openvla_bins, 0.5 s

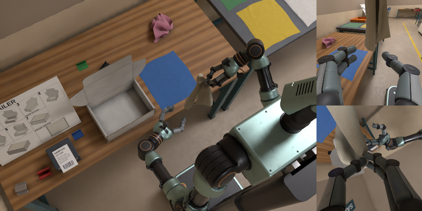R 212 -98 1462, -73 54 42, 13 71 -69, 0, tips 0 -14 143, 12 -2 144, -12 -1 146. L 86 43 1572, 59 -62 52, 77 63 -12, 55, tips 0 37 146, 12 -36 147, -12 -36 147. Base. Camera 2476, 6 -37 -93

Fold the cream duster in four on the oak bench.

129 128 129 128 128 128 0 128 128 128 128 128 128 128 128 128 154 119 137 127 111 114 113 128 128 128 128 128 128 128 128 128 128 128 128
